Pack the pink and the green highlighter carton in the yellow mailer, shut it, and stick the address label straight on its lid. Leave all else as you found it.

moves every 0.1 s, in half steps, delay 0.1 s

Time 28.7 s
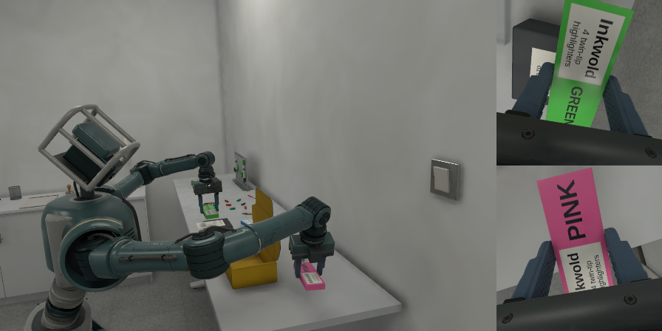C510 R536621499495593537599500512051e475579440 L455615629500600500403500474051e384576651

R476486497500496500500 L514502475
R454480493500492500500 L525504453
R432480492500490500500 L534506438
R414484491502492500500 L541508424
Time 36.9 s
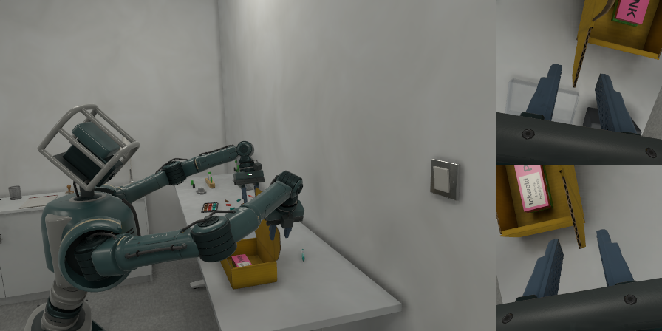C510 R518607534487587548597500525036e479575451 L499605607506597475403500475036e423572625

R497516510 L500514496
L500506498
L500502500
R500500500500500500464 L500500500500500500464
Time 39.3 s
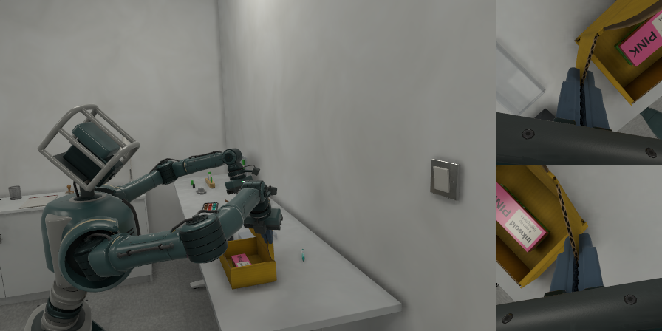C510 R511611536519586547593499463002e474571441 L494609602522596484437501422002e413572636

R488500507502536496500 L491502489498466498500
R486500507502534496500 L491502487500466498500
R486500507502534496500 L491502485500464498500e492486502
R487500509502534494500 L491502485498464496500e492486502
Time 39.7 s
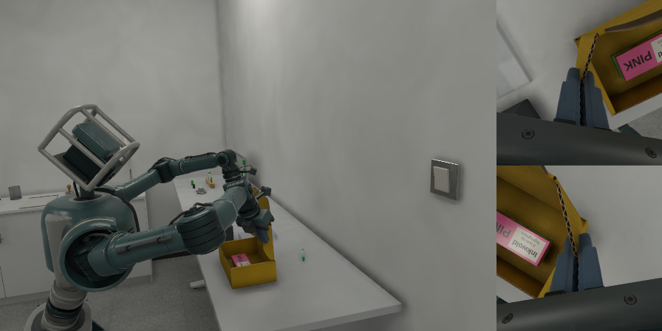C510 R508611538533585541580498440002e473566442 L492609600528596491460503408002e410571637

R487500511504534494500 L491502485498466494500e492488502
R485502511504534492500 L491504485498468494500
R485502511504534492500 L493504484498468492500
R485502511507532490500 L493506484498466492500
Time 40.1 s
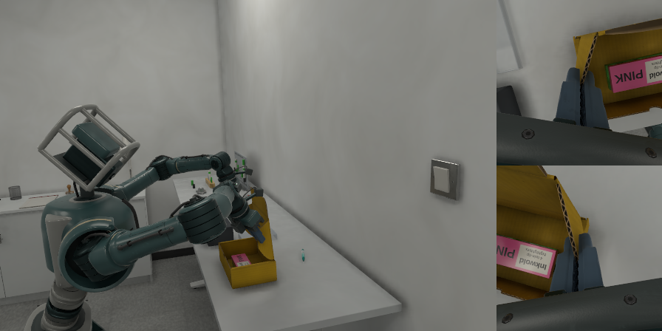C510 R505612539547582533561497421002e473562447 L490610597534594498485504401002e408569638

R485504511507532490500e502480536 L491506483497468490500
R485506511507532488500e502480540 L491508483497470488500
R485506511509530489500e503486542 L491508483497470486500
R485508511511528487500e503490542 L489510481497472484500
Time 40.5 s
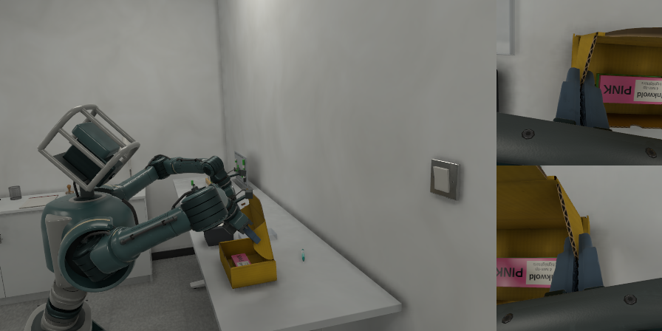C510 R502613541560577523538498408002e474558454 L488611594542591507511502401002e407567638

R485510509511526483500 L489512483499474480500
R481514509511520479500 L487516485499480476500
R482516507512514475500 L485520487502486474500
R482520503510508471500 L483524489504492470500
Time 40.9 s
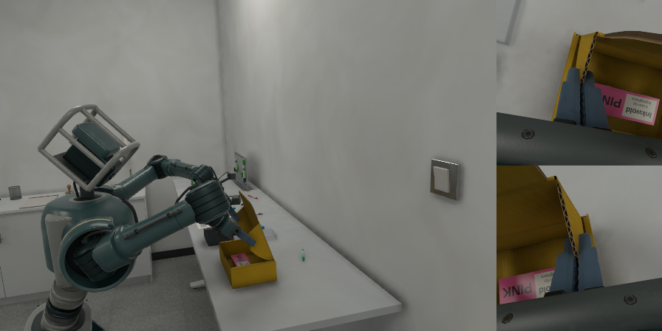C510 R499616542574565517520502402002e475557463 L485613591554582516530498405002e405567639

R482522501510504469500 L483526489506496468500
R484520501508500470500 L483524491508500470500e494514508
R486518501508498472500 L485522491508502474500
R488514503505498480500e502510534 L488516493505502480500
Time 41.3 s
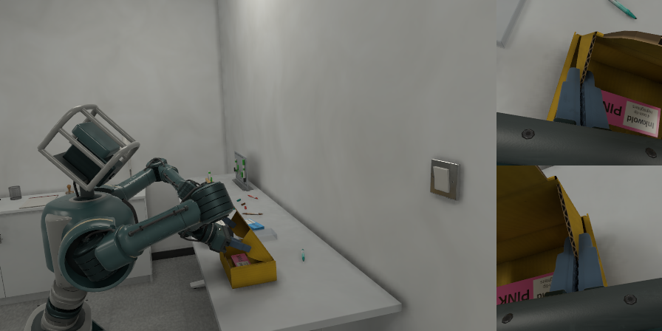C510 R496620542587546518517505402002e476560472 L481618590571567522533495406002e403570642

R492510504503498488500 L494512494505502488524
R494504504 L498506496
R496502504500498498500
L502502500500502500500
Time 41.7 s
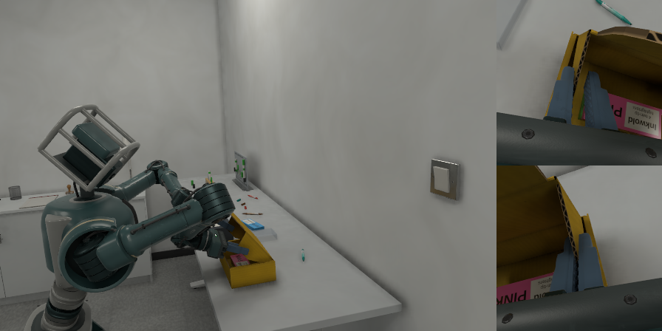C510 R494622542591538519518505402002e477562477 L480620589576560523532495406017e403573642

hold
hold
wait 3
L490492495
L479482491502502500500
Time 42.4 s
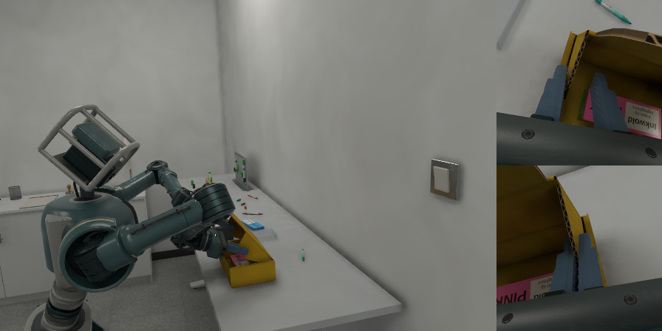C510 R494622542591538519518505402002e477562477 L480620589577560522532494405026e403573643

L467468484506506502500
L461462480510512507500e484466499
L461458476513520509500e480460497
L466460474515524513500
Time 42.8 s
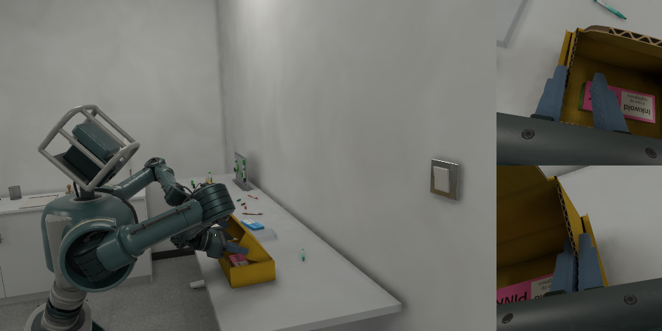C510 R494622542590538519519506402002e477562477 L474614586576561521527499404026e401569643

L474462474517526513500
L479462475519526513522
L483462475519528515500
L487458479519528515500
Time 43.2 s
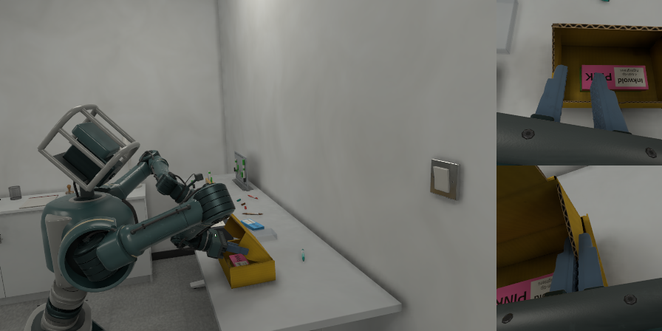C510 R494622542590538519518506402002e477562477 L467606580574566515507514401029e397561642

L495454484519526513500
L501452484519526513500
L505448486519528513500e495470486
L511446489519528513508
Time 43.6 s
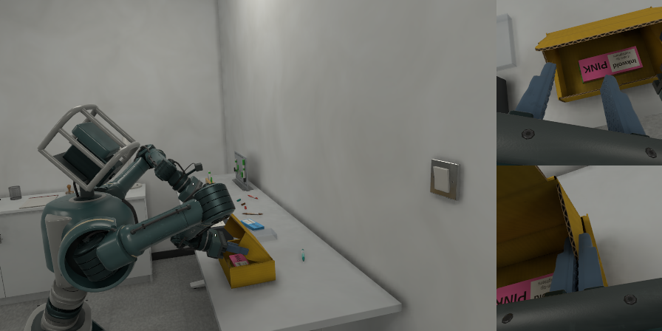C510 R494622542590538519518506402002e477562477 L466596576569572510485528405048e396555639

L523450487519528513500
L535460484519528513500
L549470479519528513500
L562478476519528513508
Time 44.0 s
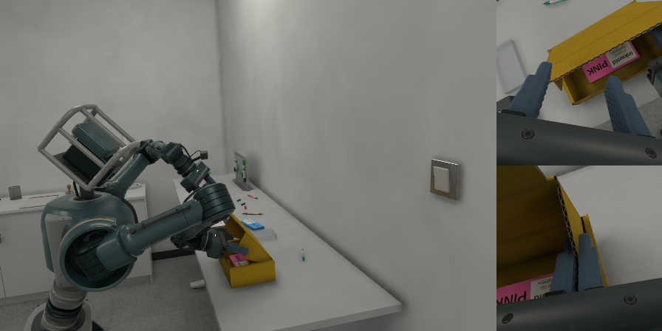C510 R494622542590538519518506402002e477562477 L470585573563577506462538416056e398550635

L569486478519526513500
L573496480519526513500
L573510484519528513500e551502453
L565520488519528511500
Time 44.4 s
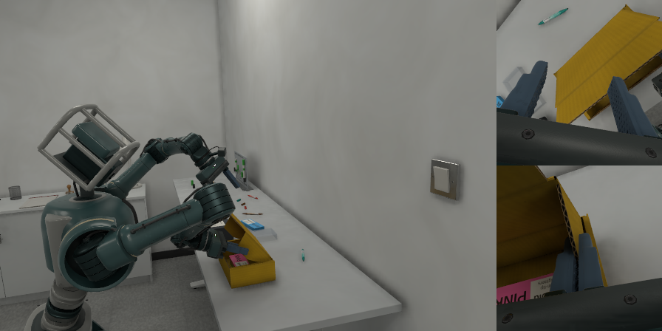C510 R494622542590538519518505402002e477562477 L485582568555583506442544431064e410549625

L543530491519528511500
L521536489517526511500
L495538488517524511500
L475536484515522509500
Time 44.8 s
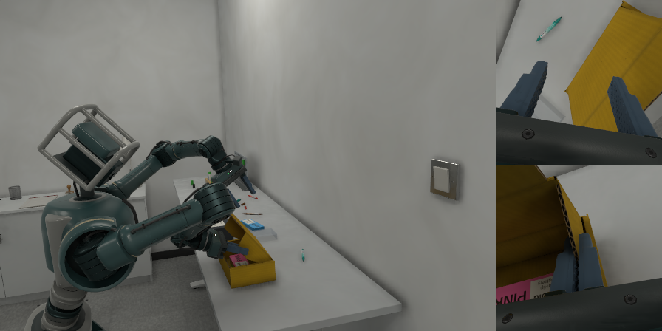C510 R494622542590538519518505402002e477562477 L495588565548587506425545452064e418551618

L467538484513520509500
L471540486513518509500
L481544489511516509500
R502496500500500500512 L487546491508512508500e508508494
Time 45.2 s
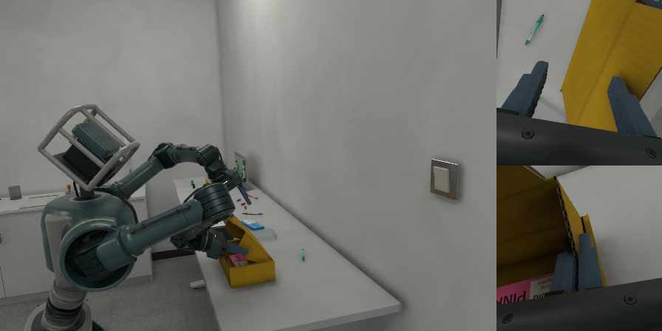C510 R494622542591537519518505402002e477562478 L489596562544589509416545470063e419553617

L494538496506508506500
R496498500 L500522498
R482494497
R470488494
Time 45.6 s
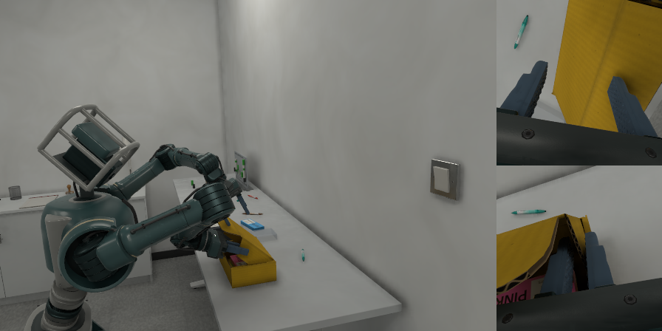C510 R494621542591537519518505402014e477562477 L487602561541591510412542477064e421554617

R459484489
R453482489e487474519
R462484492e483466521
R476490497e485472517
